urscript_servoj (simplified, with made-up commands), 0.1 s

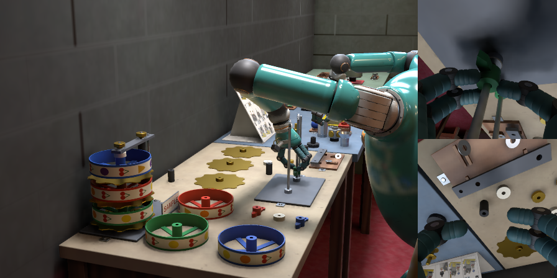R joints 96 83 -63 121 86 -83 -28, 492 -250 143, 26 0 -96, 0 100 0, 40, tips 0 -29 129, 12 28 131, -12 28 131. L joints 120 56 -104 112 -64 52 65, 404 42 49, -20 -29 -94, 98 -6 -19, 14, tips 0 18 130, 12 -15 131, -12 -11 131. Torso joints 414. Base. Camera -578 1532 597, 66 -71 -24, -74 -68 -1
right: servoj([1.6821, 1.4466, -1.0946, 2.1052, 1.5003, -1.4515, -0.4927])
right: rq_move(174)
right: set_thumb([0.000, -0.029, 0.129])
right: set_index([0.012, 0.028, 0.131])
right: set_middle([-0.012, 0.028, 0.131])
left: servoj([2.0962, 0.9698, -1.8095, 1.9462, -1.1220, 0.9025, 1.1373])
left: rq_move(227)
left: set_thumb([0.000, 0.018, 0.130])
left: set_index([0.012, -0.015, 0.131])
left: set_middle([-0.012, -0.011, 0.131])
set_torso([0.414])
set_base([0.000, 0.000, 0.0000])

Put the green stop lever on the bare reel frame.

right: set_index([0.012, 0.028, 0.130])
right: set_middle([-0.012, 0.028, 0.130])
left: servoj([2.0762, 0.9579, -1.8206, 1.9413, -1.1472, 0.8812, 1.1414])
left: rq_move(255)
left: set_thumb([0.000, 0.005, 0.122])
left: set_index([0.012, 0.000, 0.122])
left: set_middle([-0.012, -0.001, 0.125])
